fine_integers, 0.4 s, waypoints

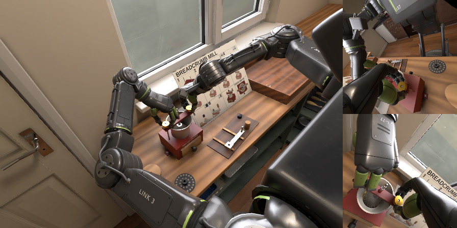R 493 -59 178, 1 0 -100, 100 -1 1, 21, tips 14 28 124, 24 63 125, 6 65 125, -10 43 56, -22 42 51. L 494 64 179, 0 0 -100, 71 71 0, 20, tips 14 -29 124, 24 -65 125, 6 -63 125, -10 -42 56, -22 -42 51. Base. Camera 63 296 682, 62 -38 -69, -62 -77 -13
49332,-5899,17789,22287,22054,89,2099,1443,2801,12437,2384,6334,12515,611,6466,12493,-1038,4267,5586,-2209,4182,5113,49411,6441,17949,12053,28985,33,2039,1419,-2881,12438,2422,-6499,12529,589,-6341,12516,-1005,-4211,5613,-2201,-4229,5093,0,0,0

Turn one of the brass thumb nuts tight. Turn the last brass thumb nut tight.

49341,-5935,17852,21412,22921,4,2172,1446,2653,12468,2393,6449,12506,580,6576,12504,-1066,4276,5562,-2170,4180,5105,49382,6504,17939,10924,29405,60,2183,1414,-2725,12429,2420,-6658,12532,589,-6501,12522,-999,-4150,5610,-2166,-4230,5079,5,-1,-1
